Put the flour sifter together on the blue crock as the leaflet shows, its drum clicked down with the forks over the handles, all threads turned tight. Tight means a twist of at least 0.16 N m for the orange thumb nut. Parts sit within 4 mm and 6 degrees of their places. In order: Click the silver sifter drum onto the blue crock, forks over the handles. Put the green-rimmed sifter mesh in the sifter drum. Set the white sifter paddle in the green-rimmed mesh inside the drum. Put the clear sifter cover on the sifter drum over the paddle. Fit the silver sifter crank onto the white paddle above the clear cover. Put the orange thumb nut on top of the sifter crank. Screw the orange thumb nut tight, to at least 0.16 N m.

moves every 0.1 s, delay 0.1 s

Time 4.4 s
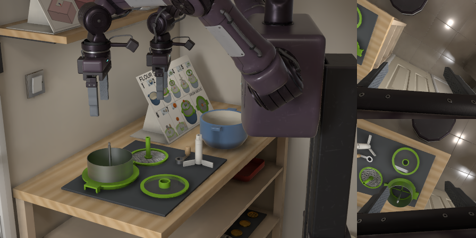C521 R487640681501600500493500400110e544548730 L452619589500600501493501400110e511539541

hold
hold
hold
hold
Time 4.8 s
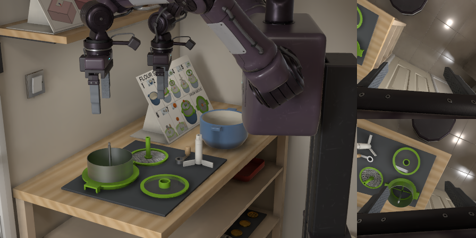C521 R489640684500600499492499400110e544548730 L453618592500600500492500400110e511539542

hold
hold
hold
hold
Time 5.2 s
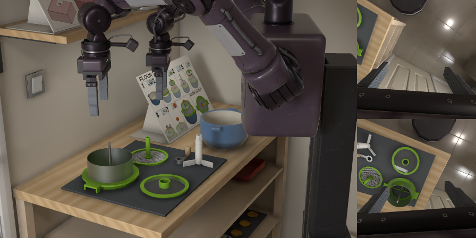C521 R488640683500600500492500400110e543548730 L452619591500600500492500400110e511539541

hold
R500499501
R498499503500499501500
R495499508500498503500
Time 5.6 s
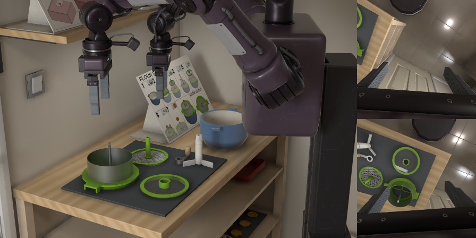C521 R488640684500600499493499400110e544548731 L452618591500600500492500400110e511539541

R492498513501497505500
R491498519501496506500
R490499524501494507500
R488499529502493508500e515507509
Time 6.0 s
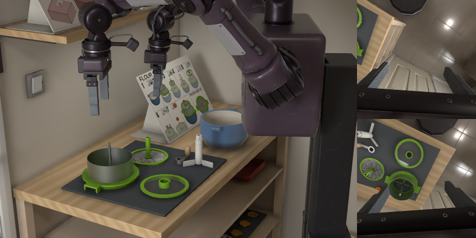C521 R484639691493600500498500400110e547550733 L452618591500600500492500400110e511539541

R488500533503492509500e516508509
R488501535505491509500
R489503538506490509500
R491505540507489509500
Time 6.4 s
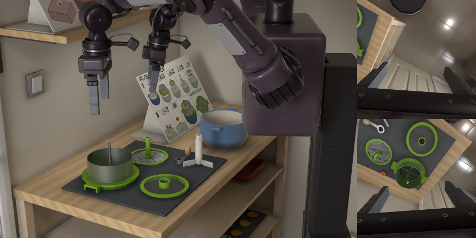C521 R478640706480598503511506401110e555555738 L452618591500600500492500400110e511539541

R494509541508488508500
R496513540510486507500
R498517537511484505500
R499521533513483503500e510529510
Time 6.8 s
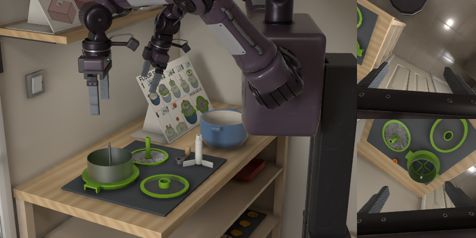C521 R475645724467594509530520407110e564567745 L452618591500600500492500400110e511539541

R500525528514482502500e507532509
R500528521514480500500e504534508
R500531515515478498500e500538507 L501500498
R499533508516477496500e495540505
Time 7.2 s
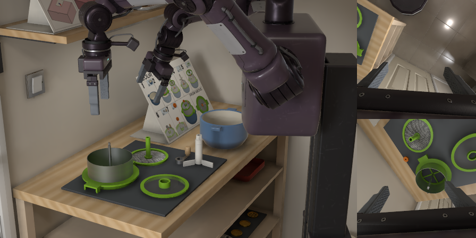C521 R474659736462591518558539428110e568584750 L452618591500600500492500400110e511539541

R496533500517475495500e491543503
R495533495517473494500e487542502
R493530489517472493500e485538500
R489527483519469493500e479537496
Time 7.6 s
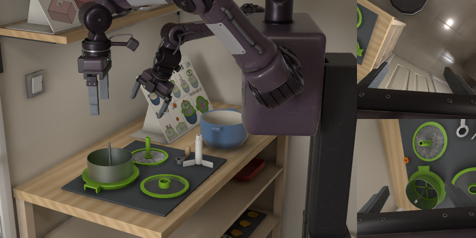C521 R471674735461589525583545467110e563600750 L452619591500600500492500400110e511539541

R488524479519470492500e477534496
R488520477519471492500e475527494
R487515477519472493500e475523492
R487511477519473494500e476519491
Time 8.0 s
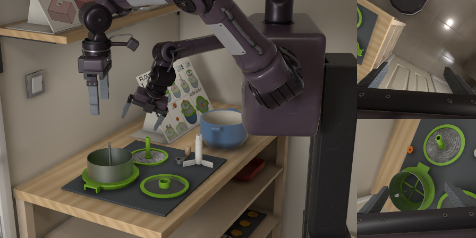C521 R465682727459586531591538514110e556610748 L452618591500600500492500400110e511539541

R487508477518474494500e476515491
R487505478517476494500e476512491
R489502480516479495500e478510491
R490500482515481496500e481507491
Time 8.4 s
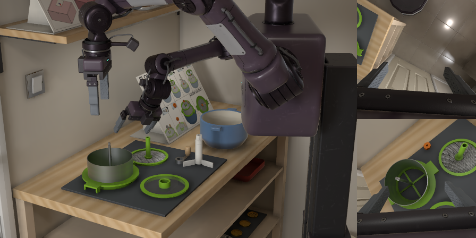C521 R459686717454581537581520555110e546616745 L452618591500600500492500400110e511539541

R491499485513484497500e484505491
R493499487511487497500e485504493
R495498490509491498500e487504494
R497498493506494499500e491502496
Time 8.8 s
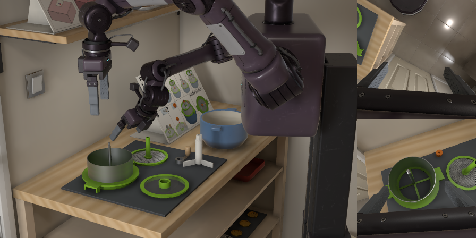C521 R455686712449576541566504575110e539618742 L452619591500600500492500400110e511539541

R499499496503496499500
hold
hold
hold
hold
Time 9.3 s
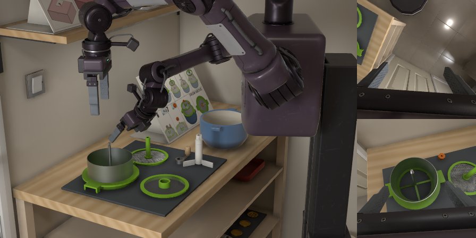C521 R454686711448575542563500578110e537619741 L452618591500600500492500400110e511539541

R502498498
R502498497
R502498497
hold
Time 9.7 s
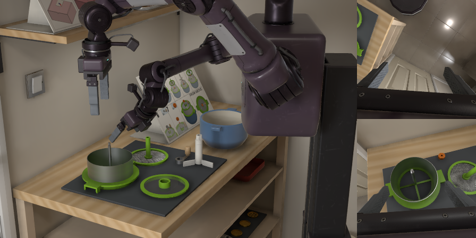C521 R454686710448575542563500578110e536619741 L452618591500600500492500400110e511539541

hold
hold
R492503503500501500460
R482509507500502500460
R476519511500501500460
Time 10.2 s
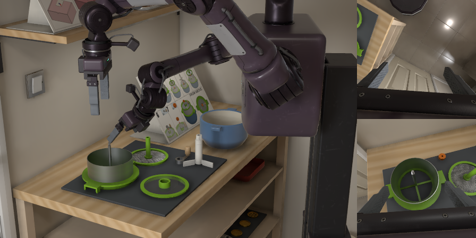C521 R452687711449575542564500577110e536619740 L453618591500600500492500400110e511539541

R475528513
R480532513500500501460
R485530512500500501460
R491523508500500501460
